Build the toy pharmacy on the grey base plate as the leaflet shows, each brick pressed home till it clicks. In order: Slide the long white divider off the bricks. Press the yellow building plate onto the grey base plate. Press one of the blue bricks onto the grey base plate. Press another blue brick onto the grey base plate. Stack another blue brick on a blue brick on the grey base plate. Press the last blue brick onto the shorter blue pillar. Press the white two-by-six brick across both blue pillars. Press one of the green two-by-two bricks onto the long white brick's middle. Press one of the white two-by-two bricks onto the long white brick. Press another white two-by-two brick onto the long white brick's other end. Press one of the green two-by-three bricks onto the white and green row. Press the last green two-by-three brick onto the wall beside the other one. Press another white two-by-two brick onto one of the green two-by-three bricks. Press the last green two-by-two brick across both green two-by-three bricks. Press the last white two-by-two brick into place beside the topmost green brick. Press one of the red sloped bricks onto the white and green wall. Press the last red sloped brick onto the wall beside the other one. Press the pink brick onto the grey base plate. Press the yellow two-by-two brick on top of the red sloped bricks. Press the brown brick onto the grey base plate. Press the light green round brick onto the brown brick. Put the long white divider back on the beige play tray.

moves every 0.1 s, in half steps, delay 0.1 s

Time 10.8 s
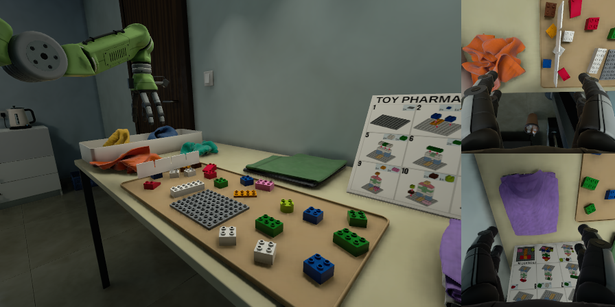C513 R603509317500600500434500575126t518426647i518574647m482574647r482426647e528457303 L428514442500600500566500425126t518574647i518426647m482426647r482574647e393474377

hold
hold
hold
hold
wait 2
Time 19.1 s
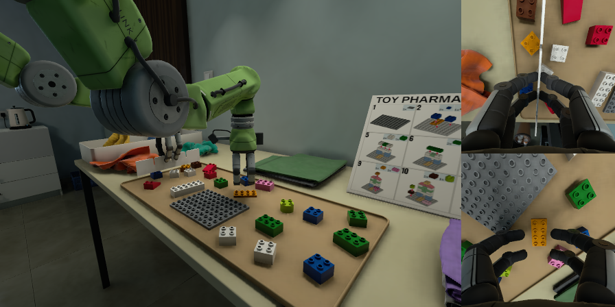C513 R508557392500600500502500600031t518477631i518524631m482524631r482476631e471498324 L445547437500600500570500429000t518508646i518494646m482493646r482507646e397488376

R503532500i500495500m500495500r500505500 L474496512
R502524499t500501500i500495500m500495500r500505500 L466496515
R500514497t500502500i500495500m500495500r500505500 L458496521
Rt500503500i500495500m500495500r500505500 L455498523500498500500
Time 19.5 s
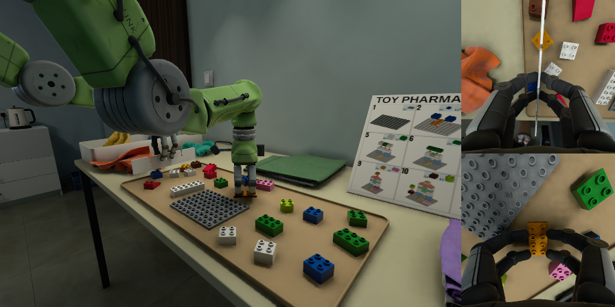C513 R508563392500600500503500600022t518480631i518518631m482518631r482482631e471498325 L439546441500600500571500429000t518508646i518494646m482493646r482507646e395488377

Rt500504500i500495500m500499500r500501500 L452500523
R499500498t500500499i500498499m500498499r500502499 L452502523501498502500
Rt500507495i500487492m500486492r500514492 L457506522501498502500
Rt500515490i500477484m500476484r500524484 L470514517
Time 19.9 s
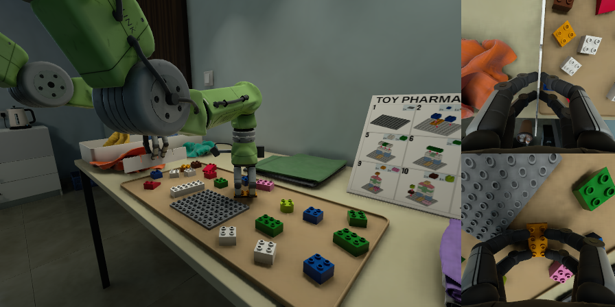C513 R508563392500600500503500600019t518481631i518516631m482517631r482483631e471498324 L429547446500600500572500430000t518508646i518494646m482493646r482507646e393488378

R500498497t500519488i500472479m500471479r500529479 L480522510
R499490498t500519487i500471478r500529478 L486526505
R498480497500498500500t500519487r500530478 L491524502
R490472493500490500500t500516490i500475483m500477485r500526482 L497522500
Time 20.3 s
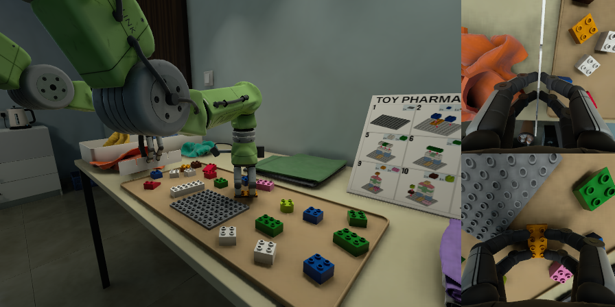C513 R508562392500600500503500600019t518481631i518516631m482515630r482483632e471498324 L425552448500600500572500431000t518508646i518494646m482493646r482507646e393490378

R482474486500480500500t500515491i500477485m500479487r500524484 L499520498
R475480479500472500500t501516490i500475483m500478486r500525483 L498516497
R469486475500466500500t501518488i500473480m500475483r500528479 L499508496
R467490475498462501500t501519486i500471477m500473480r500530476 L500502497
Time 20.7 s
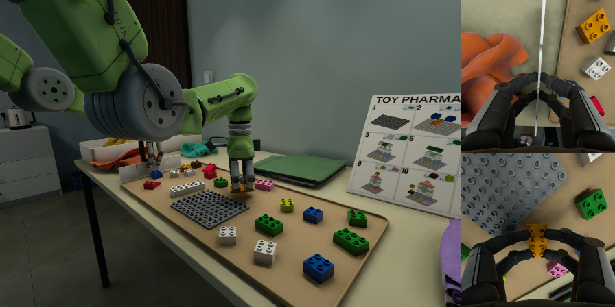C513 R504558389500600500487500599019t518481631i518517631m482515631r482483632e468501320 L425556448500600500572500431000t518508646i518494646m482493646r482507646e393491378

R467492475498462501500t499519487i500471478m500474481r500530477 L500502497
R466492478500462500500t499516490i500475483m500478486r500525483
R467494475500462500500t499515491i500477484m500479487r500524484
R467494475500462500500
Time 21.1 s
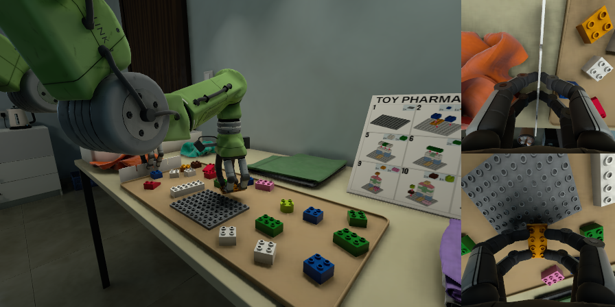C513 R497556385500600500460500592019t518481631i518517631m482515631r482483632e464503315 L425556448500600500572500430000t518508646i518494646m482494646r482507646e393491378

R467494475498462501500
R468494477498464501500
R472498479500468500500
R478510484500476500500
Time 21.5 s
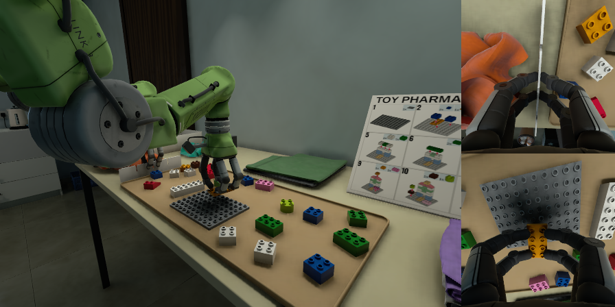C513 R491555380500600500437500578019t519482631i518517631m482515630r482483632e460505309 L425556448500600500572500430000t518508646i518494646m482493646r482507646e393491378

R483520487500482500500
R491520492
R496516495500496500500
R499510498
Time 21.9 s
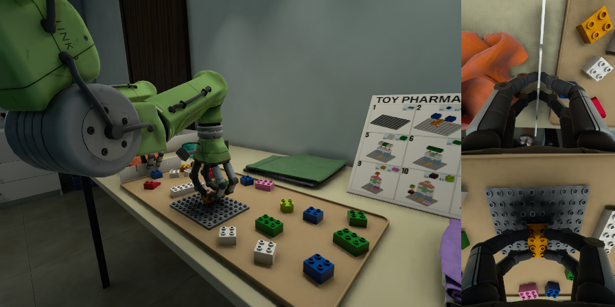C513 R488559378500600500429500571019t519482631i518517631m482515630r482483632e459506307 L425556448500600500572500430000t518508646i518494646m482494646r482507646e393491378

R499506498
L499500498
R500500497
Rt500515489m500480488r500524483
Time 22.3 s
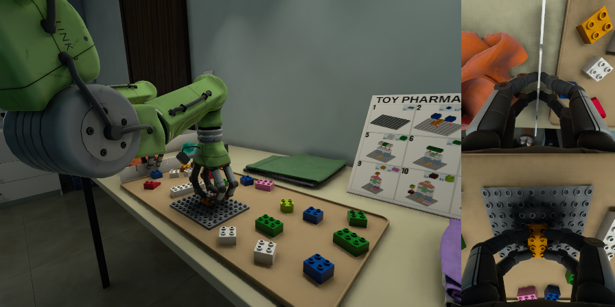C513 R488560378500600500429500570019t519482631i518517631m482515630r482483632e459506307 L425556448500600500572500430000t518508646i518494646m482494646r482507646e393491378

hold
hold
hold
hold
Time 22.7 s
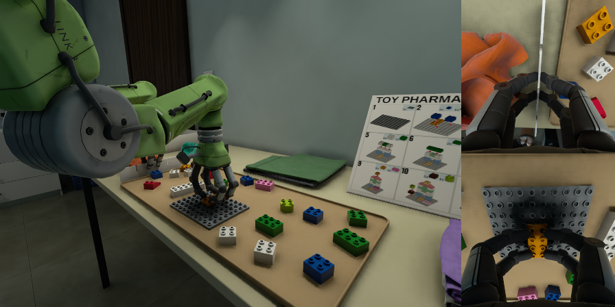C513 R488560378500600500429500570019t519482631i518517631m482516631r482483631e459506307 L425556448500600500572500430000t518508646i518494646m482494646r482507646e393491378

R496500498 Lt500494497i500510496m500510496r500490496
R495500496 Lt499500500i500501500m500501500r500499500
R495502496 Lt500501500i500499500m500499500r500501500
R496502495 Lt500501500i500499500m500499500r500501500
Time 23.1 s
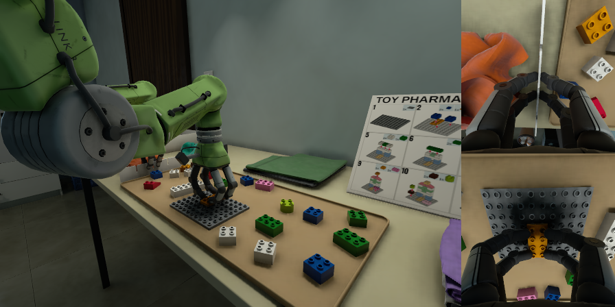C513 R487560378500600500429500570019t519482631i518517631m482516631r482483631e459506307 L425556448500600500572500431000t518509646i518493647m482492647r482508647e393491378

R498504497 L499498498t500502499i500498499m500498499r500502499
R499504498 Lt500503500i500497500m500497500r500502500
R499502498 L500494497t500509501i500489500m500490500r500510500
R499502496t499516489i500475482m500479487r500526481 L500490497t500514501i500485500m500486500r500514500
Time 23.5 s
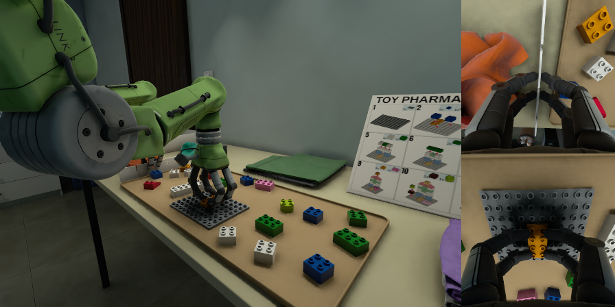C513 R487561378500600500429500571019t519482631i518517631m482515631r482483631e458506306 L425556448500600500572500431009t518514646i518489647m482488647r482512647e393491378

Rt499518488i500472480m500476485r500528479 L500482500t500515500i500483500m500484500r500516500
R503502498t500519486i500470477m500473482r500530476 L499476498t500509500
R503500500500500500500t501520486i500469476m500472481r500531475 L500470497
R500500503 L500466497
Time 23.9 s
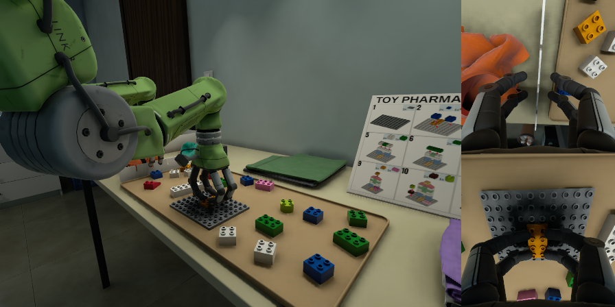C513 R487561378500600500429500571018t517482630i518517631m482516631r482483631e459506306 L425552448500600500572500430039t518528647i518473647m482473647r482527647e393490378

R498500501500500500500i500469475 L500464500
R496500498t501518487i500471478m500474483r500529478 L499470498e501496502
R496502495t501519486i500469475m500472481r500531475 L499478498e501498502
L500484500e502498503
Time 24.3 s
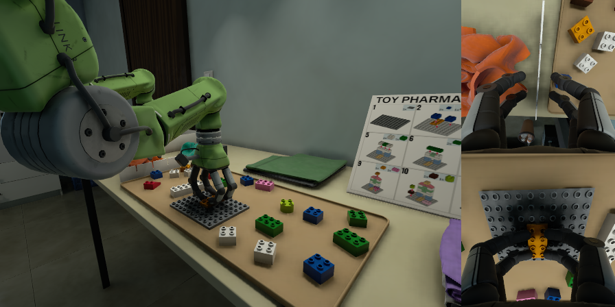C513 R487561378500600500429500571019t517482631i518517631m482515631r482483631e458506307 L425546448500600500572500430040t518528647i518472647m482472647r482528647e393489378

R499510496 L499490498e502496503
R499516496e500500500 Le501500502
R499524496e500498500
R499532496
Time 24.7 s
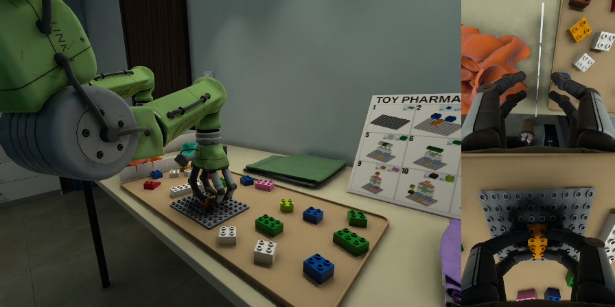C513 R487562378501600500429500571019t517482630i518517631m482516631r482483631e459506307 L424544448500600500572500431040t518528647i518472647m482472647r482528647e393488378

R499532496t501520487i500469477m500471477r500531476
R499534496
hold
R501534494
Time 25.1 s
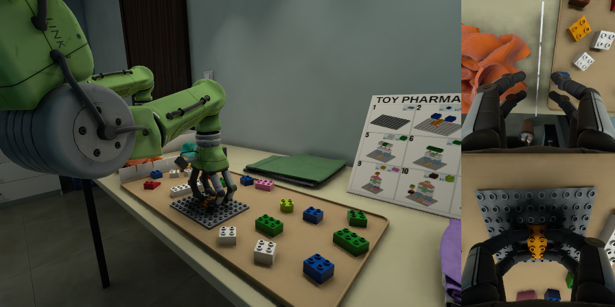C513 R487562378501600501429500571020t519481630i518516629m482515630r482482630e459506307 L424544448500600500572500430040t518528647i518472647m482472647r482528647e393488378

Ri500470479m500472479r500532478
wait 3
L505502504
L508504507
hold
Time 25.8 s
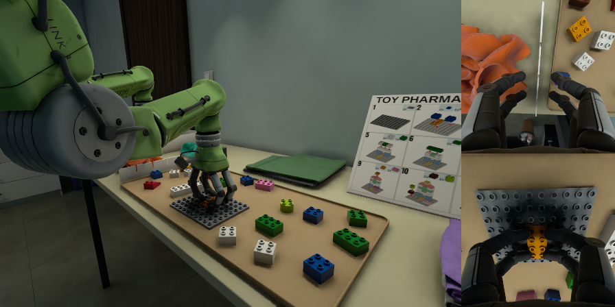C513 R487562378501600501429500571020t519481630i518517629m482515629r482482630e459506307 L425545448500600500572500431040t518528647i518472647m482472647r482528647e393488379

hold
hold
R501520494t500513493i500480489m500481489r500521489 L504500502500504500500t500504500i500496500m500496500r500504500
R501508494t500502499i500495499m500496499r500505499 L506500501500508500500t500507500i500493500m500493500r500507500
R501504494t500499500i500500501m500500501r500500501 L506498498498516501500
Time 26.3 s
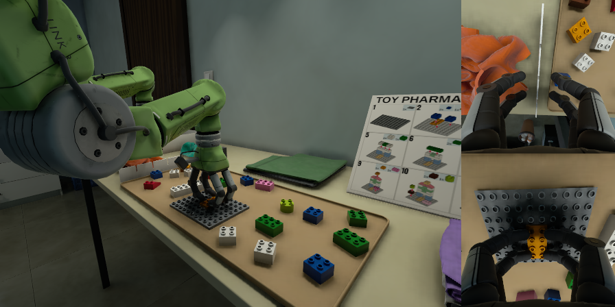C513 R487562378501600500429500571020t519481630i518516630m482515630r482482630e459506307 L425545449500600500571500429044t518530647i518470647m482470647r482530647e393488379

R499500496t500498500i500501500m500501500r500499500 L504496495498522501500r500504500
Rt500497500i500502500m500502500r500498500 L503494490498530501500
R499498496t500497500i500503500m500503500r500497500 L503494488500536503500
R499492496t500493500i500509500m500510500r500491500 L503496488498538504500
